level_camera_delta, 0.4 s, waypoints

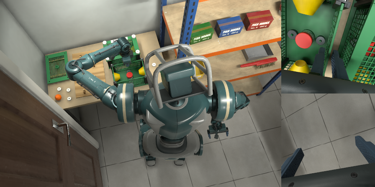R 469 1770 403, 25 92 -29, -97 24 -8, 110. L -154 1318 764, 0 100 0, -21 0 98, 16. Base. Camera 2205, -5 92 39, 100 5 0

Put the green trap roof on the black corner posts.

R500500500 L494455501500501500501 B500500500
